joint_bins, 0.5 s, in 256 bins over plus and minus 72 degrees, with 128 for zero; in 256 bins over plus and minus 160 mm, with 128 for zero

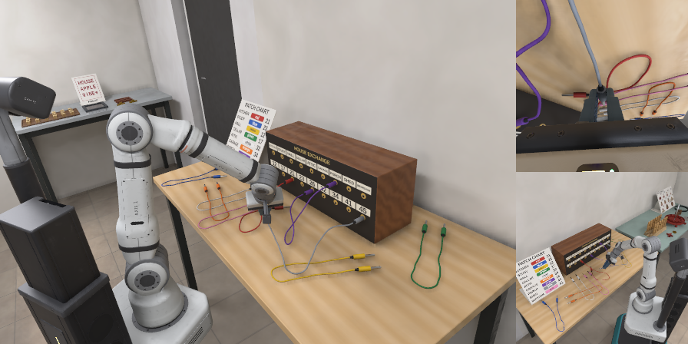R joints 45 3 128 46 53 -110, 422 -179 65, 47 34 -81, -58 81 0, 13. Torso joints 290. Base. Camera -424 -698 682, 77 48 -43, 48 -87 -11

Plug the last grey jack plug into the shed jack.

133 119 115 120 138 155 0 128 128 128 128
